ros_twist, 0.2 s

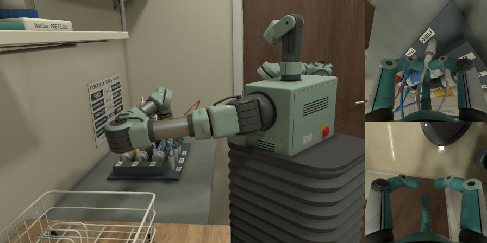R 274 -311 140, -24 -5 -97, 93 25 -25, 33, tips 0 -24 133, 21 13 133, -21 12 132. L 444 200 102, 17 -22 -96, -42 87 -27, 9, tips 0 14 131, 10 -6 130, -11 -6 130. Base. Camera -537 898 552, 76 -59 -27, -63 -77 -6

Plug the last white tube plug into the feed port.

right_twist: {linear: {x: 0.000, y: 0.000, z: 0.000}, angular: {x: 0.00, y: 0.00, z: 0.00}}
right_gripper: {position: 0.033}
right_thumb: {thumb_x: 0.000, thumb_y: 0.000, thumb_z: 0.000}
right_index: {index_x: 0.000, index_y: 0.000, index_z: 0.000}
right_middle: {middle_x: 0.000, middle_y: 0.000, middle_z: 0.000}
left_twist: {linear: {x: -0.002, y: 0.001, z: 0.001}, angular: {x: 0.00, y: 0.00, z: 0.00}}
left_gripper: {position: 0.012}
left_thumb: {thumb_x: 0.000, thumb_y: 0.022, thumb_z: 0.003}
left_index: {index_x: 0.020, index_y: -0.013, index_z: 0.001}
left_middle: {middle_x: -0.018, middle_y: -0.009, middle_z: 0.000}
cmd_vel: {linear: {x: 0.000, y: 0.000}, angular: {z: 0.00}}
